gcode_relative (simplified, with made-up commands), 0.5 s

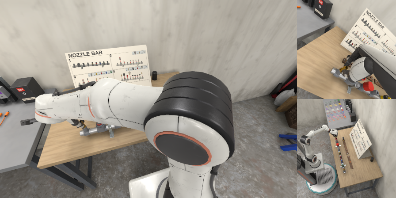R 482 370 136, 0 0 -100, 100 0 0, 0, tips 21 52 175, 23 82 177, 10 64 89, -14 61 80, -31 59 72. Base. Camera 19 135 680, 69 -20 -70, -28 -96 0

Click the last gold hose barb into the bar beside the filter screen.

G91 G1 X0.0 Y-0.5 Z2.6 A-0.1 B0.0 C-0.3 S0.0
M100 (thumb) -6.9 -38.5 17.6
M100 (index) -7.3 37.4 18.0
